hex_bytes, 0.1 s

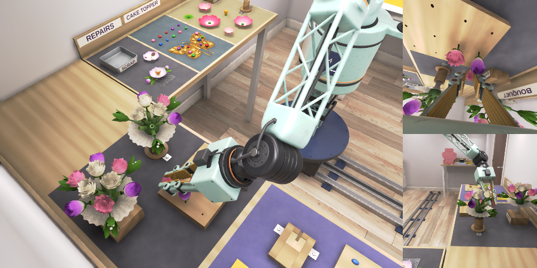R -91 691 403, -65 71 27, -38 0 -92, 23. Camera 778, -1 77 64, 100 1 0

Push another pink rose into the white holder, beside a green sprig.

774800776800800800E72
